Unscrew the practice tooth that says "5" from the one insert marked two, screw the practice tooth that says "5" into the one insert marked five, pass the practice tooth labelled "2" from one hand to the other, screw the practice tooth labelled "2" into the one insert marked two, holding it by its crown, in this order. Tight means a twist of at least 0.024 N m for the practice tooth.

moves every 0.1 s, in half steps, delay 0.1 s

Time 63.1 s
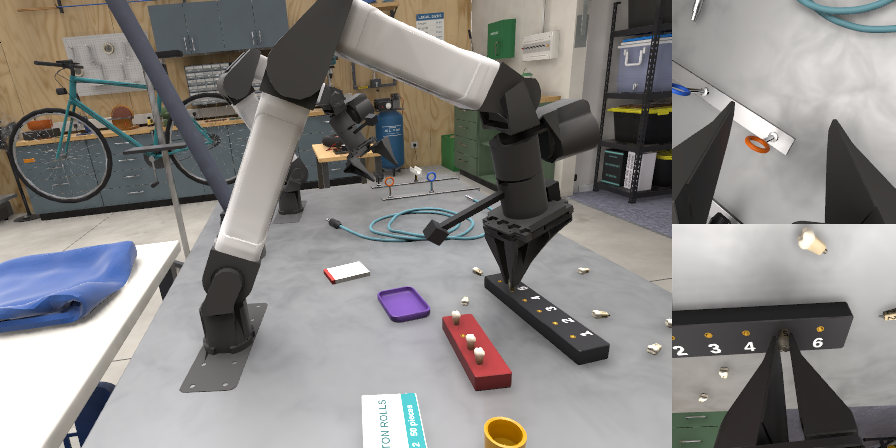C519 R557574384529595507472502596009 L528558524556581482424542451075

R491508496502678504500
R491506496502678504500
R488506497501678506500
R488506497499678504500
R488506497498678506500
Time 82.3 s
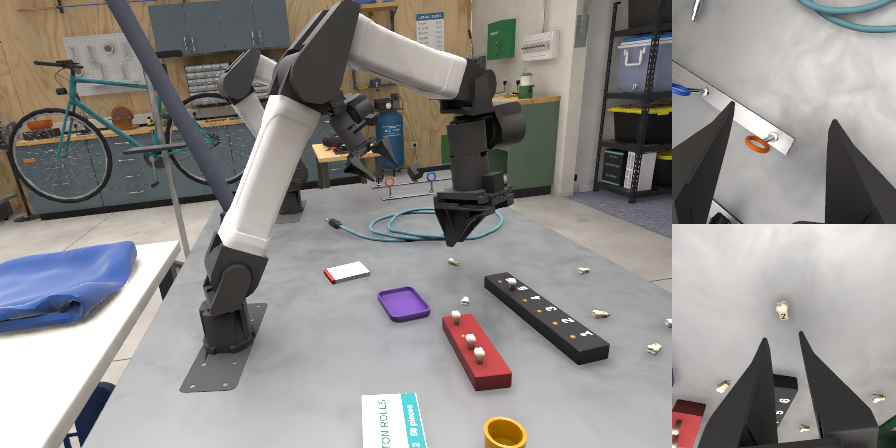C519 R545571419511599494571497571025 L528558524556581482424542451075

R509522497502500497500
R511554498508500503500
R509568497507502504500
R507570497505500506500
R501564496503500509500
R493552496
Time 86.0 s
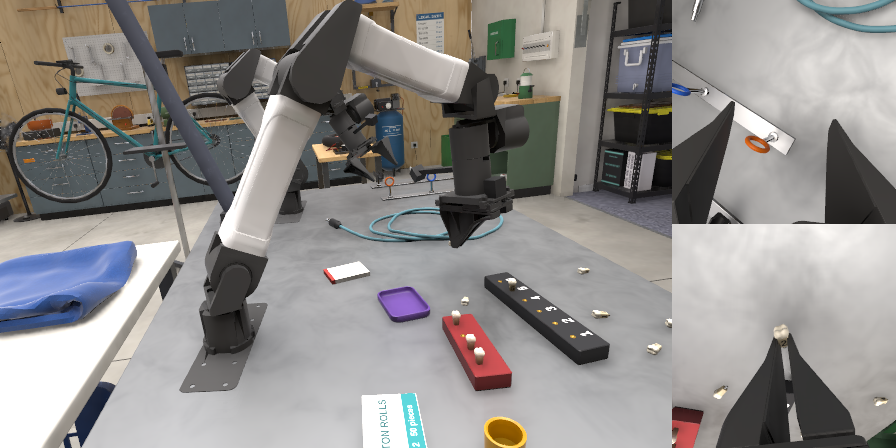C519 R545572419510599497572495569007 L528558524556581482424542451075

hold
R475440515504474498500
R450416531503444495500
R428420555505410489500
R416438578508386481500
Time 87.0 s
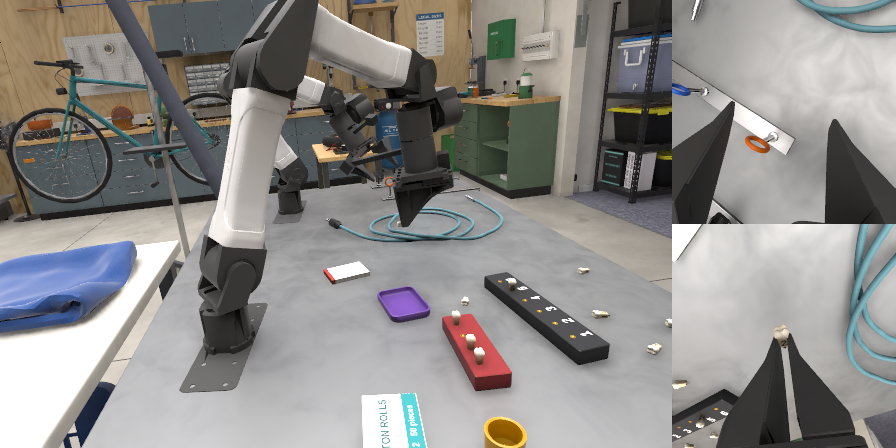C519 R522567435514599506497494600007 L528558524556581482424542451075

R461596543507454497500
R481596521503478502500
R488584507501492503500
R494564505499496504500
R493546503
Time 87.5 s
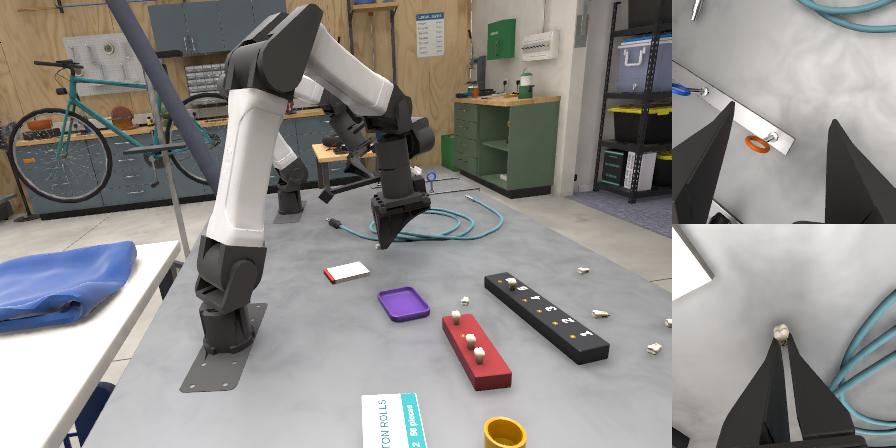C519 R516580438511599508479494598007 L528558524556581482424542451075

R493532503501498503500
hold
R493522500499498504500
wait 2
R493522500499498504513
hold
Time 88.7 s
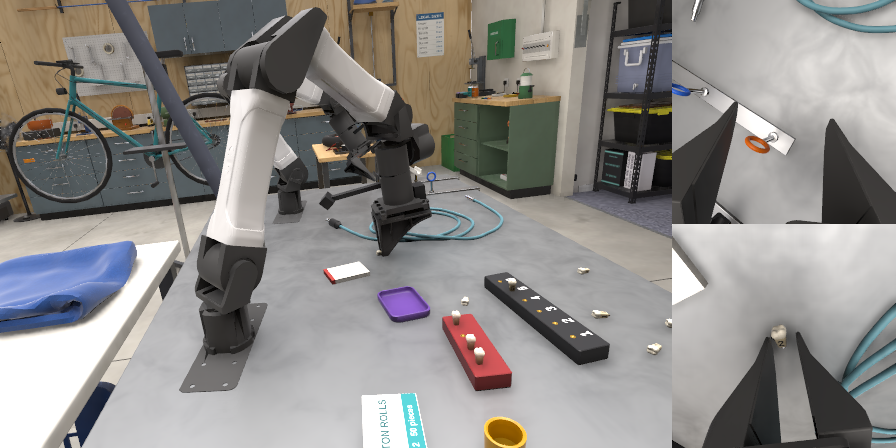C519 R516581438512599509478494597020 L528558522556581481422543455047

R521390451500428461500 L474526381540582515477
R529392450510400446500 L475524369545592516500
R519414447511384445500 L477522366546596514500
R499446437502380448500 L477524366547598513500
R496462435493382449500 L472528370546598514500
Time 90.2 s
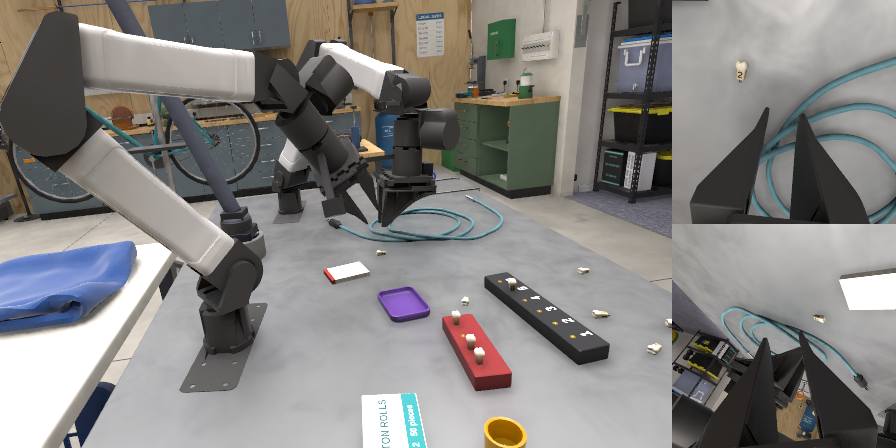C519 R511549409549575544419558491024 L516571438496600495484505599024

L492516473518530505500
R499508502503494499500
L498506511
hold
hold
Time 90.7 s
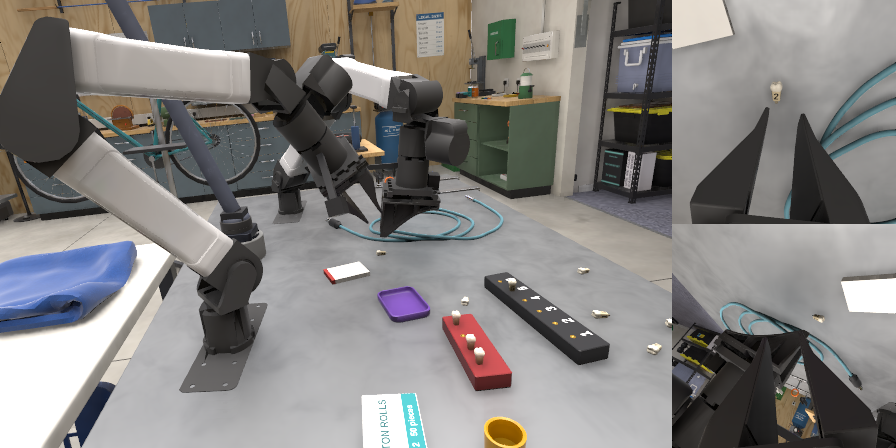C519 R511550409548575545419558489024 L515571434494600499496501600024

hold
hold
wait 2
L520510482491478484500
L533510462480458472500
L529522464479454471500
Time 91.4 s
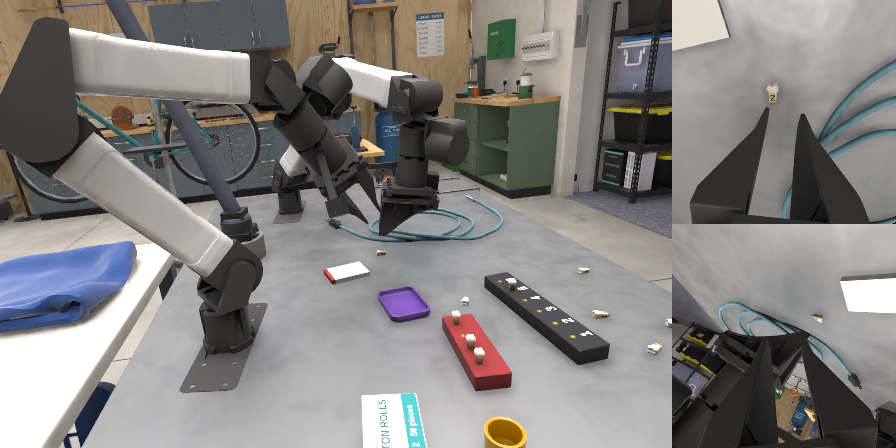C519 R511550409548575545419558488024 L515571434494600500495500600024

L524520472480462472500
L520506475484476477500
L512498482487488484500
L507492486492496487500
hold
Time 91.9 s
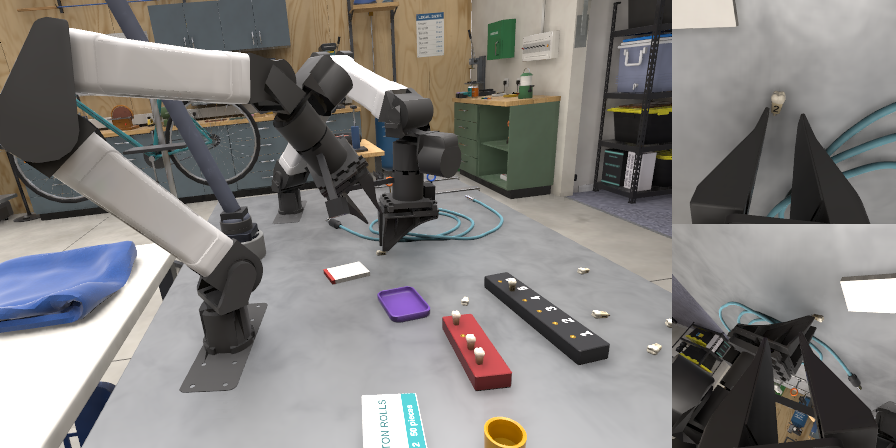C519 R511550409548575545419558488024 L516579433502600496477504597024

hold
hold
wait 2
L507484490
L506488487492500490500
L506488485
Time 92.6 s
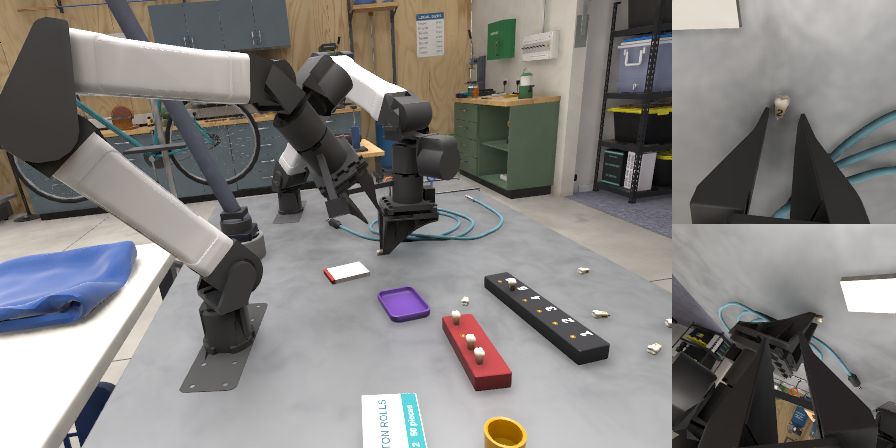C519 R511550409548575545419558488024 L516580432503600495477505597024

L505488486492500490500
hold
hold
hold
L504482493
hold
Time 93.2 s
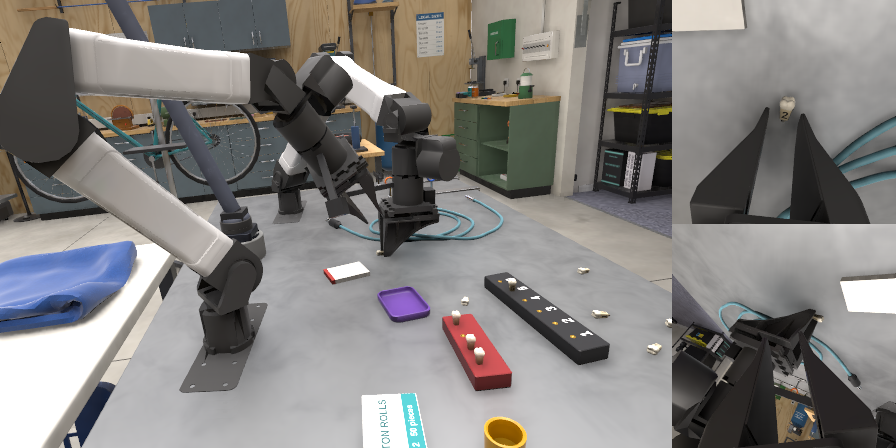C519 R511550409548575545419558488024 L516580431504600494477507597024

hold
L502482494496504492500
L501482496496508492500
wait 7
L502482494496504492483
hold
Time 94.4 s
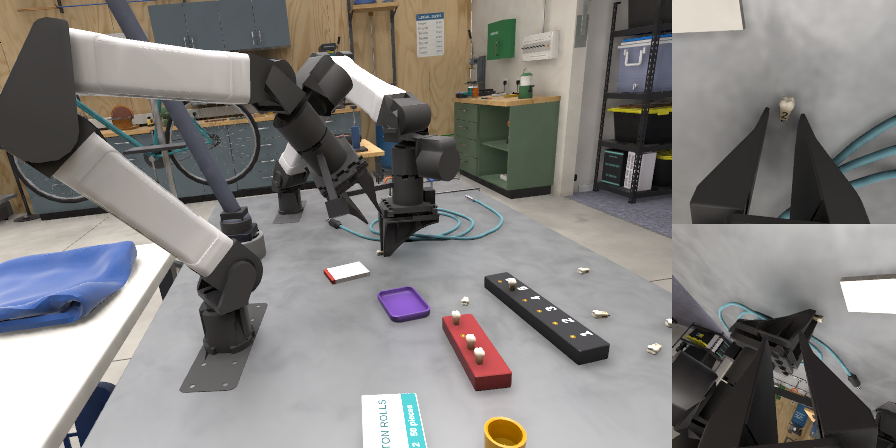C519 R511550409548575545419558488024 L516580431504600494479507598024

hold
L502482494496504492497
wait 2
L500466500497504493500
L495438511501504496500
L495420511
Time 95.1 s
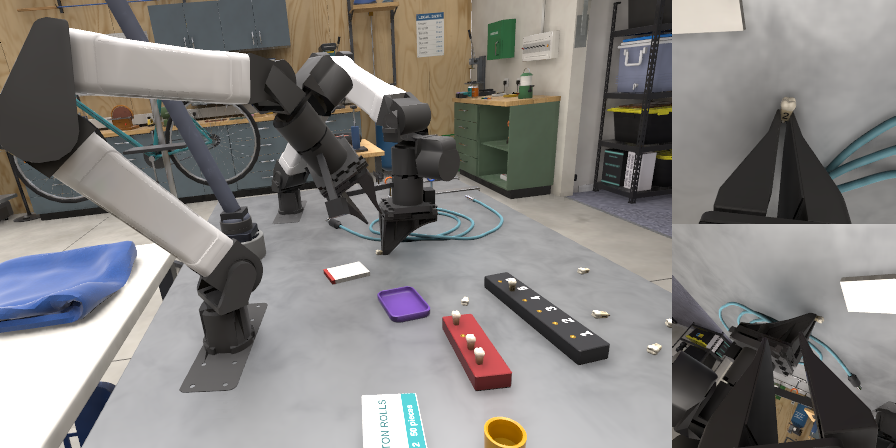C519 R511550409548575545419558488024 L516580431504600494479507598006

L501412503499502494500
L506418495495502489500
L506436495
hold
hold
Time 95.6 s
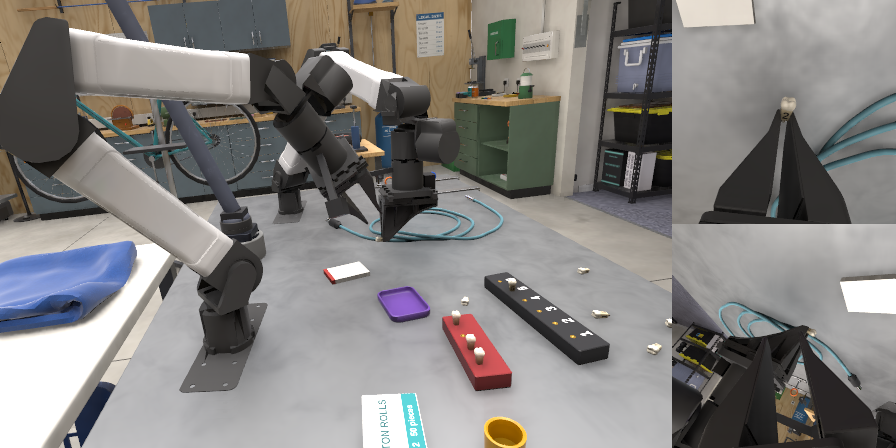C519 R511550409548575545419558488024 L516572431504600493479508597006

hold
L488476497489480527500
L476478493482460558500
L473474494475438587500
R503502509502496497495 L476468496471426603500
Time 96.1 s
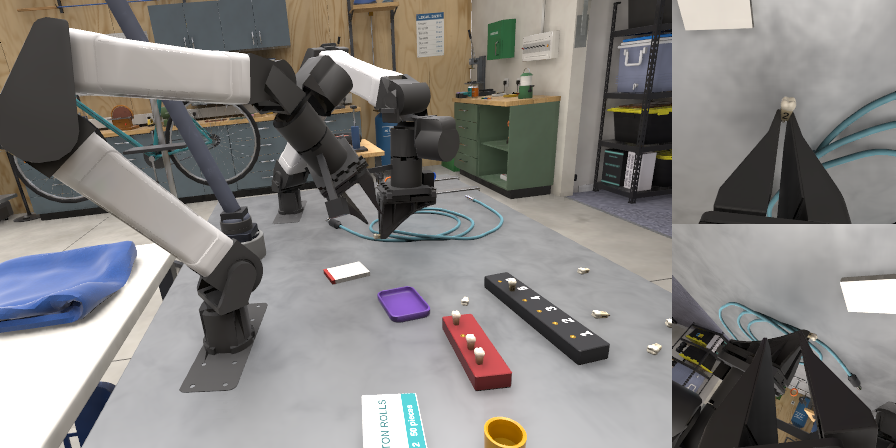C519 R511550409548575545419558488024 L515571432496599489472509596006

R511490537504490491500 L487454494464426603500
R521480572505482486500 L492432487456430596500
R518482616506468487500 L489432488458436587500
R512486649510456490500 L488442492463444579500
R512482649511456491500 L492456497473458557500
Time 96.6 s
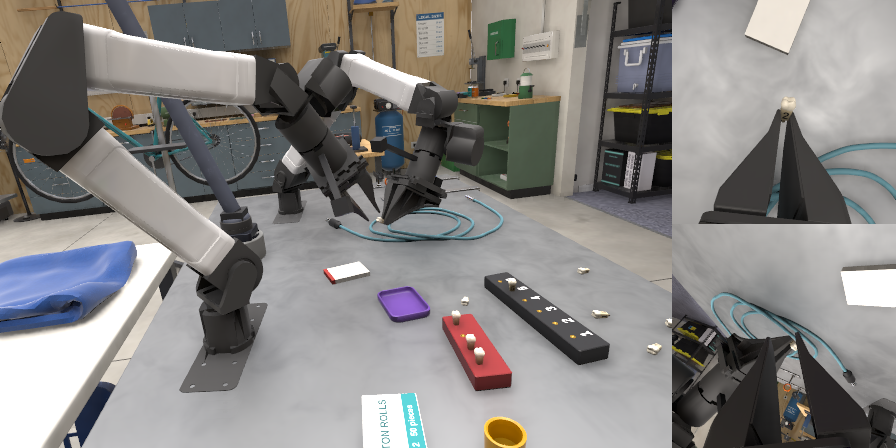C519 R510552417543576549421558480019 L516565433458582461433501574006

R511478636511460491500 L498466499480474533500
R510478603510470492500 L501470498485484514500
R505480571508480496500
R503480546
L506472495
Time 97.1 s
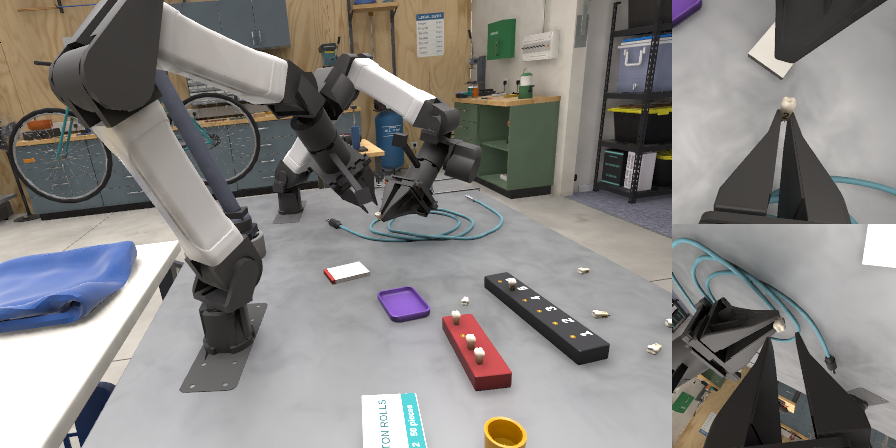C519 R511553434534575556426558467019 L514565434448570451425489565006

R504480527 L506472495491496496500
hold
hold
R520486521498512489500
R534490518491526482500
R537498528489526480500
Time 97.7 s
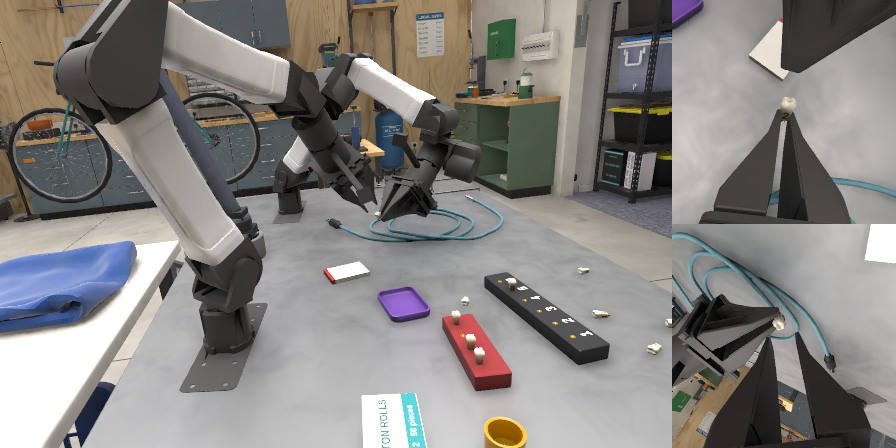C519 R511553435534576556426558466019 L514564434449570451424490565006

R537502535494520484500
R532502531
R526496530504508491500
R521490526
hold
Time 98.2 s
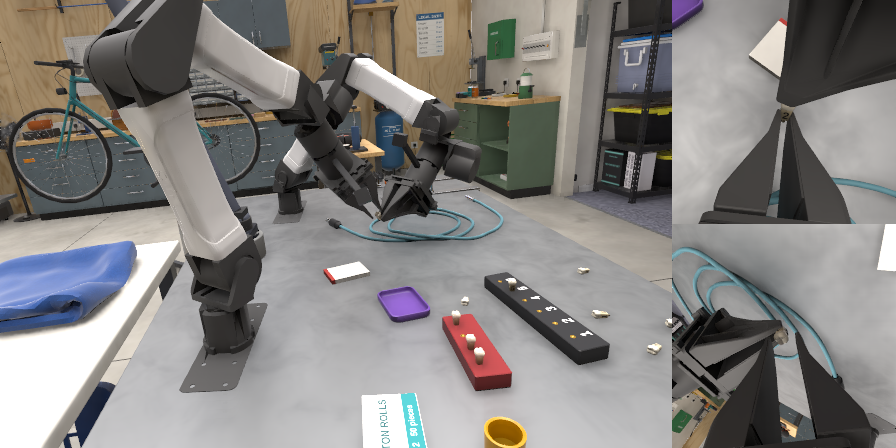C519 R514558438541578547426559467019 L514564434449570451424490565006

R514484519506502495500
hold
hold
R512486518502498494500
R512488518498494492500
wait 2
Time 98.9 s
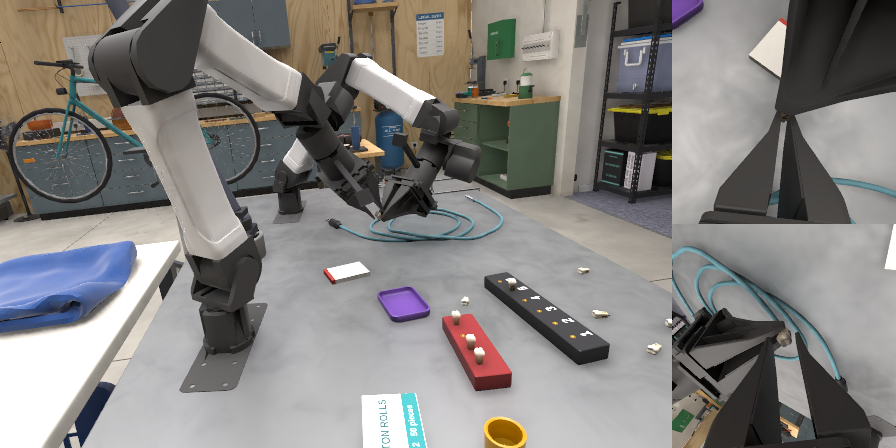C519 R514558439541578547426559466019 L514564434449570451424490565006

hold
hold
hold
hold
hold
R512484518503498492489
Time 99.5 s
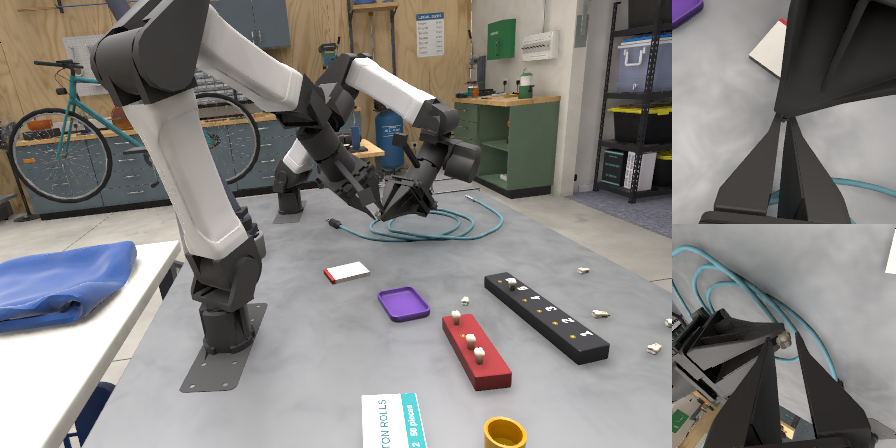C519 R514559439541578546427559465019 L514564434449570451424490565006

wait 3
R510484517503498492497
hold
hold
L505474496492496497514
hold
hold
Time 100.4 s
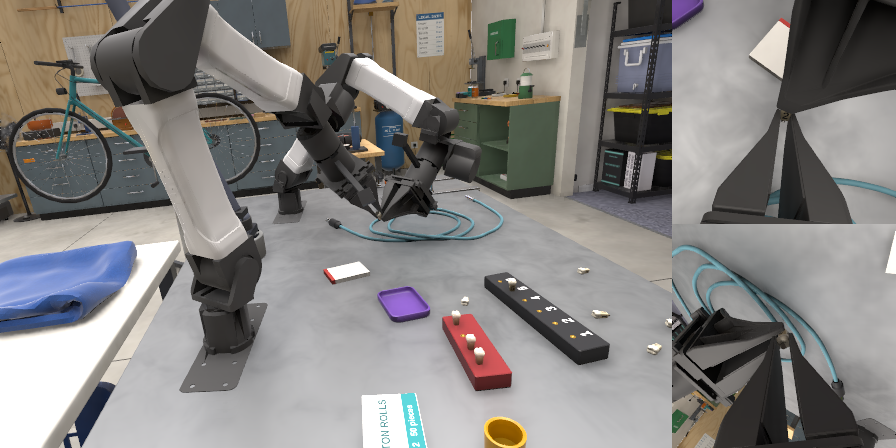C519 R514558439541578546427559465010 L514564434449570451424490565020

hold
R502474497499498497500 L509468516497502491500
R485458461492494504500 L516458552505510479500
R495458422480492511500 L520452574506520448540
R527470385468492515500 L519450578504530406540
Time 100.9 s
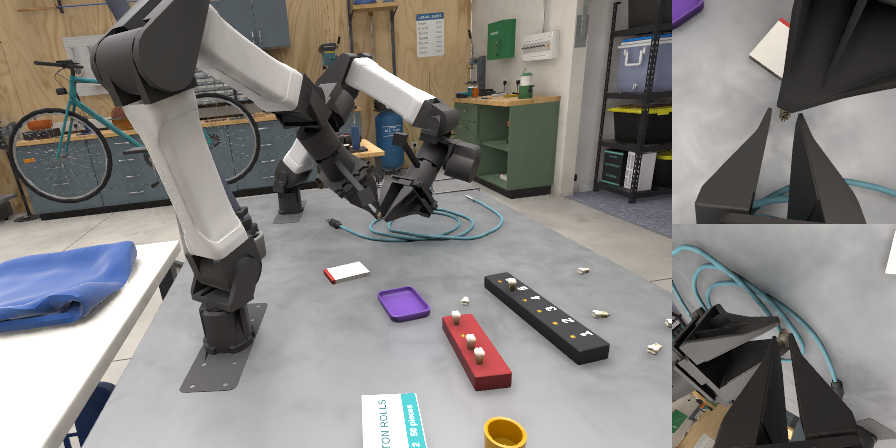C519 R514558437540580545427558463010 L514564436449571452425491566025

R564490367462494517500 L507446575499538376538
R583512360456496518500 L484452574499542366500
R582526362455494523500 L480462571501540367500
R579528365459492525500 L480470571503538371500
R578524367465492527500 L480474571504534380500
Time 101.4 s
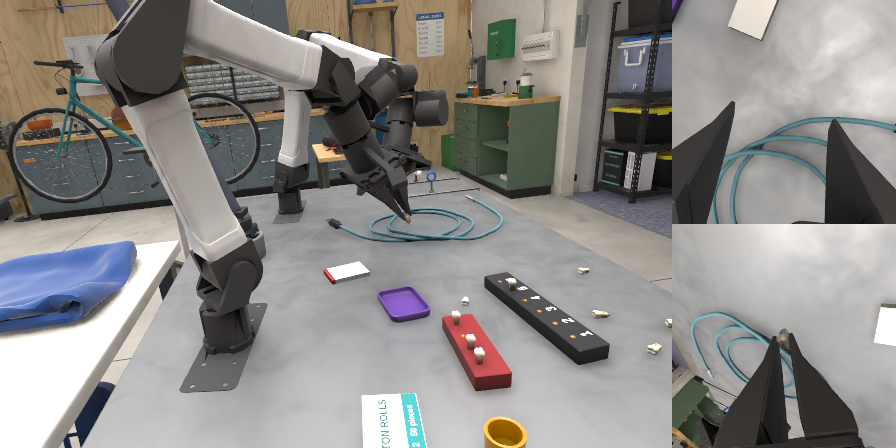C519 R528556412536590525421544458010 L509552450491590457447533578075

R581518371471492529500 L482470570505530390500
R578520374476492535500 L483470554501524409500
R574522376481492538500 L484478535498518438500
R569524370482494544500 L490490518
R560524362481496545500 L500502507501506481500
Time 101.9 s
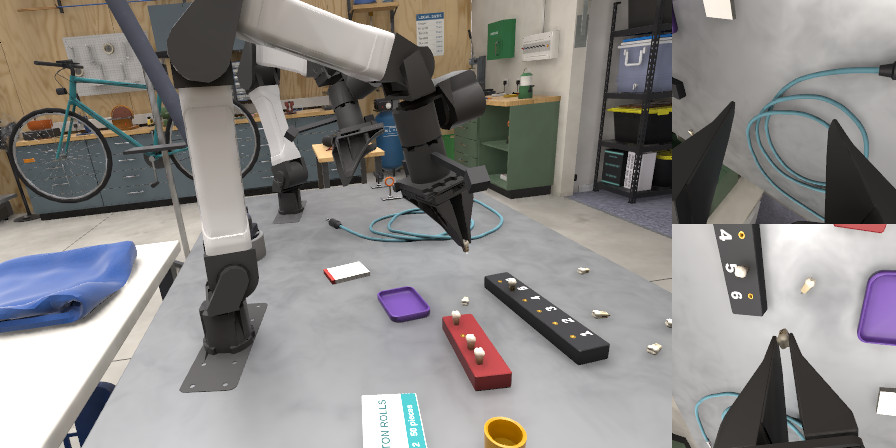C519 R546560386523597508414524456010 L500546461530583454484552584075

R557524362481498545500
R555524373485500540500
R551536397487500530500
R543556430490502518500 L504504501
R524566461493500510500
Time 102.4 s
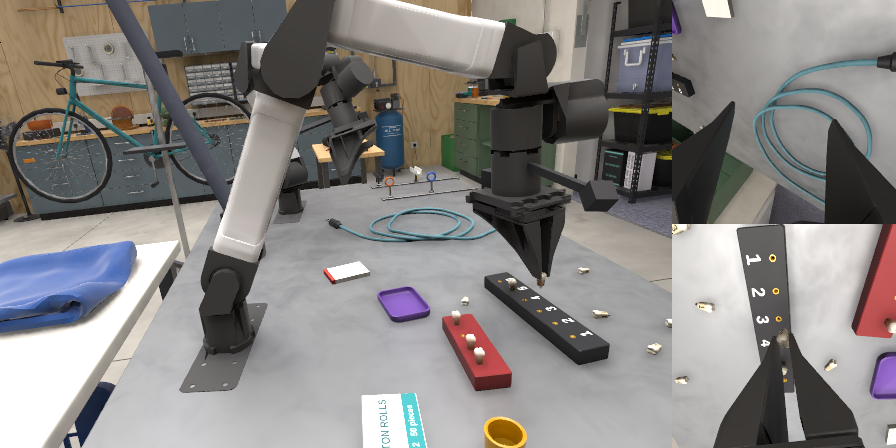C519 R561563365506600500409506458010 L500546461532583454486552584075

R505562482494500508500
R501546491497498505500
hold
hold
hold
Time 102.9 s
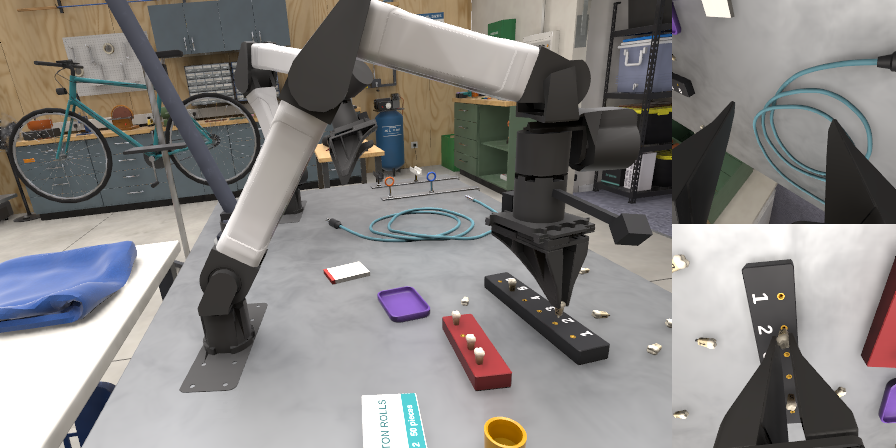C519 R563570361502600499409501459010 L500546461532583454487552584075

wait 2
R500502500502506497500
R503486507506512487500
R506484516509514487500
R505484525510514485500
R509480526508512484500
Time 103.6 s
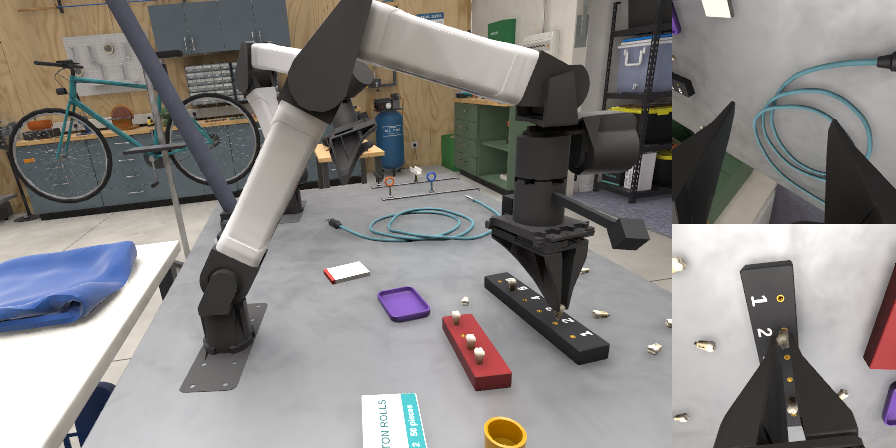C519 R562571362503600500408502462010 L500546461532583454487552584075

R510480524508512484500
R507484522
R504488519
hold
hold
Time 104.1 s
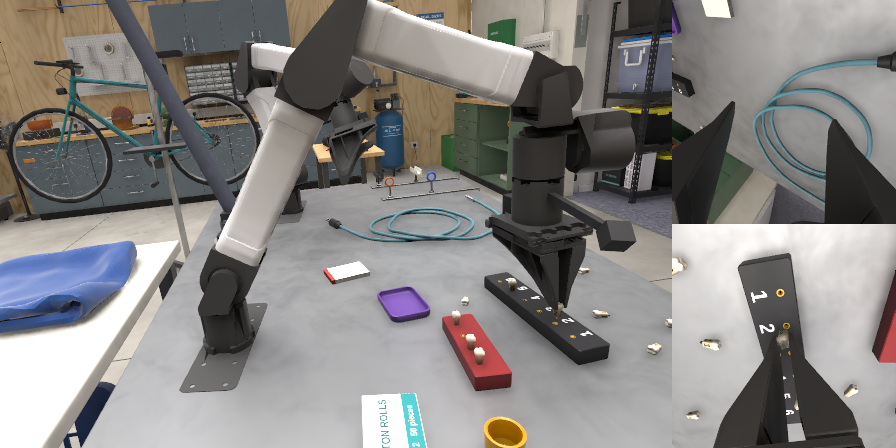C519 R563571363506600502406507467010 L500546461532583454487552584075

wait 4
R504480505498498492500
R506478499495494494500
R505478496493494493500
hold
R506478499
hold
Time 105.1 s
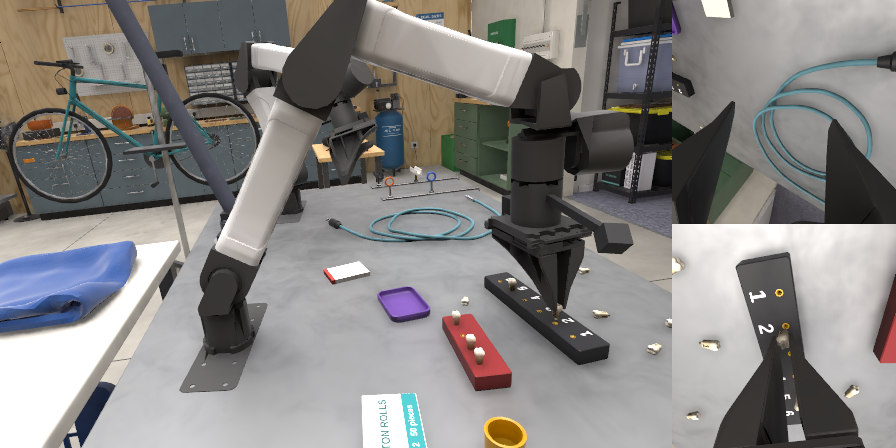C519 R563571363507600501406507466010 L500546461532583454487552584075

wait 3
R500500500496500499500
R496520499495504504500
R493524500497504505500
R493528500496504507500
R493530500
R493532500
R493534500497502508500
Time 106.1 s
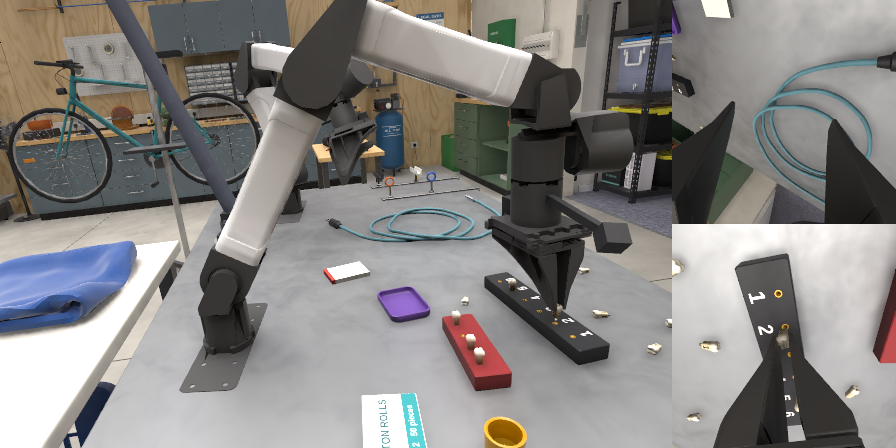C519 R563572363506600501406506468010 L500546461532583454487552584075

R493536500
hold
R496530499496502507500
hold
hold
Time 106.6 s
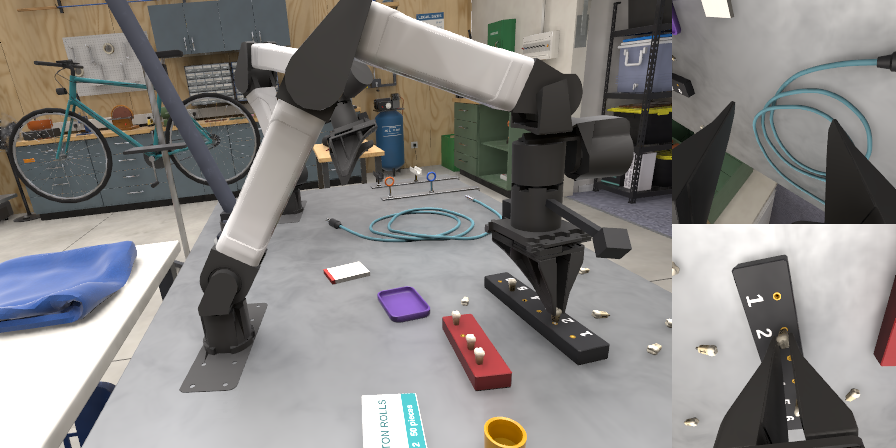C519 R562573363505600500405505468010 L500546461532583454487552584075

hold
R488514499498546506500
R482506498500592507500
R478506493502634508500
R475506490502660511500
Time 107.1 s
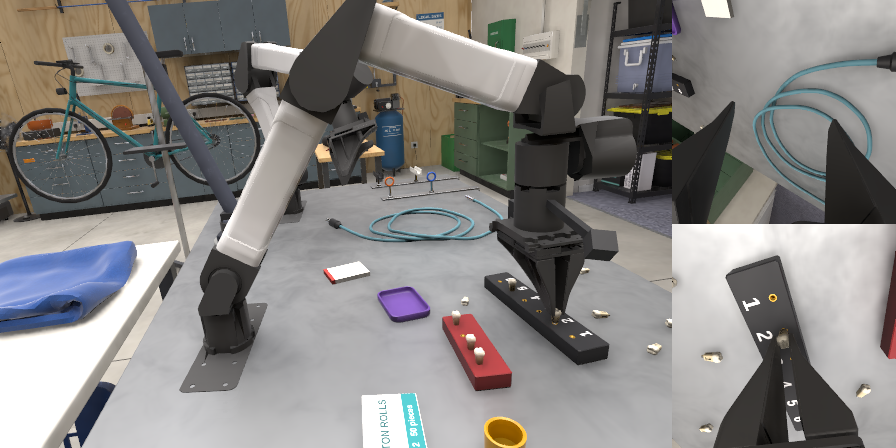C519 R562573363505600500400505492009 L500546461532583454487552584075

R475508498505674511500
R476508508509678511500
R479510513512680511500
R483510515512680511500
R487510515513682509500
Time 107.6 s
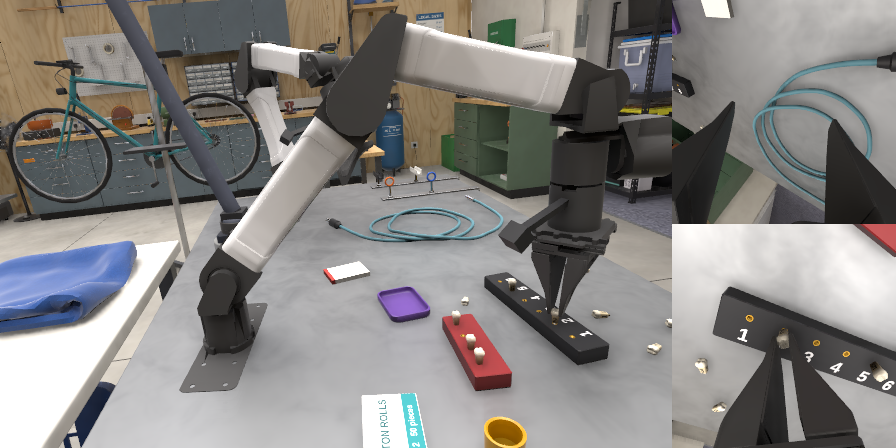C519 R562574361504600500435503576009 L500546461532583454487552584075

R492508516513682506500
R502494516514682500500
R512482515517680492500
R518480512518680491500
R521480512518680491500
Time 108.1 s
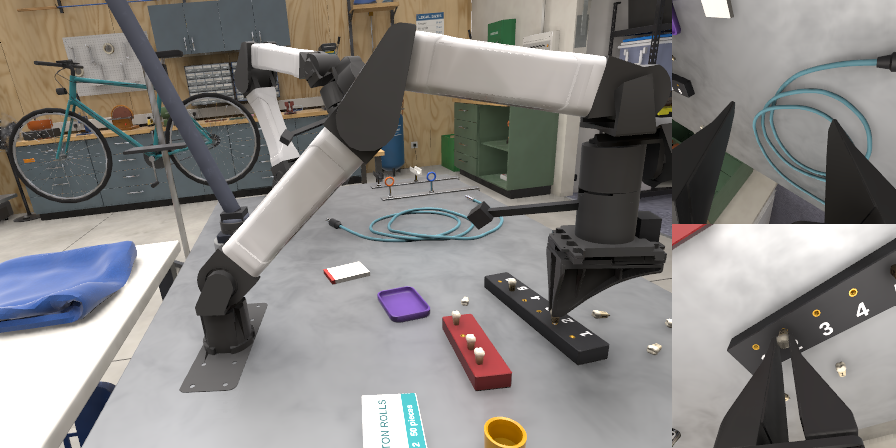C519 R561573361505600500528498596009 L500546461532583454487552584075

R523480509520682489500
R526480508518682488500
R528480505518682488500
R529480503517682490500
R530480509517678490500
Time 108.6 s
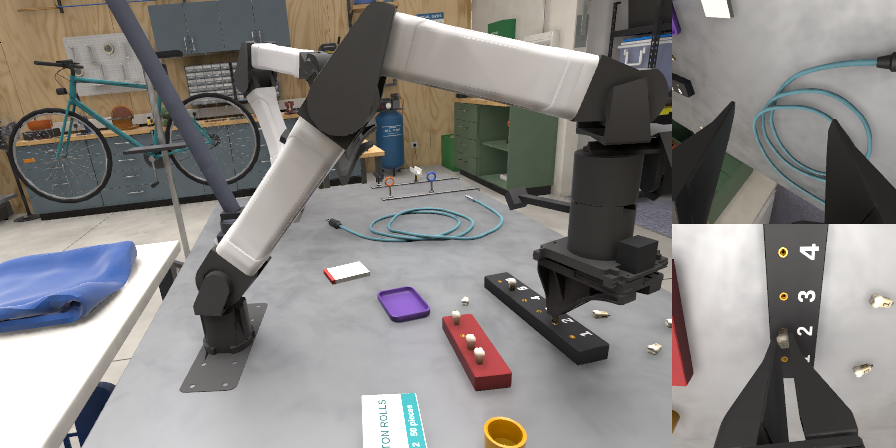C519 R560573361506600501595494529009 L500546461532583454487552584075

R530480513516668491500
R520480516513632492500
R510482517510590492515
hold
R508482513
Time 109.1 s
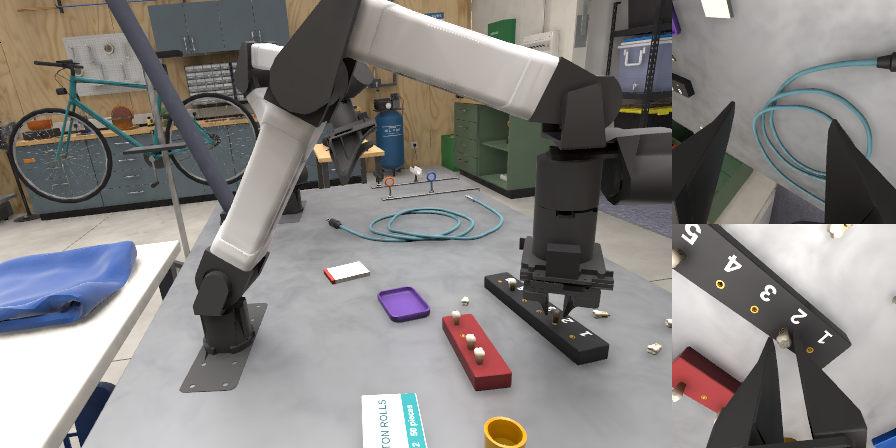C519 R560573363505600502591496460024 L500546461532583454487552584075

hold
R512484508498500492500
R509496497478462497500
R511508483456418501500
R513510477442376504500
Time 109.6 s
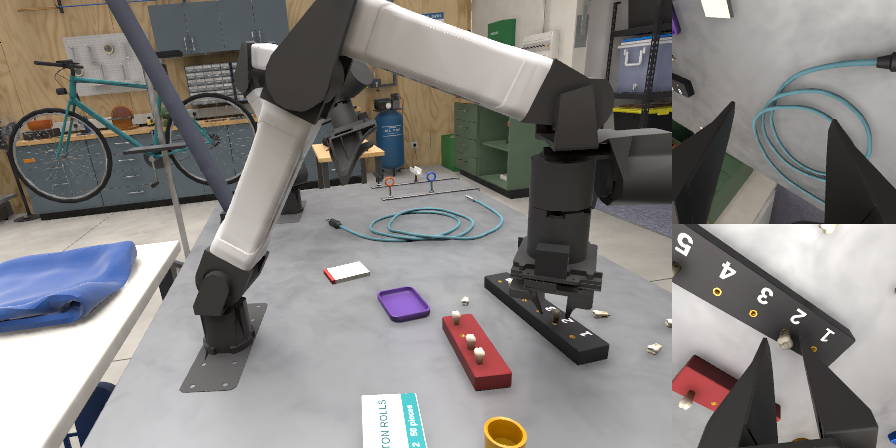C519 R560573363505600498593494464024 L500546461532583454487552584075

R517506475439350504500
R510500478443336505500
R504490483451328505500
R511486491463324497500
R517486497477320491500
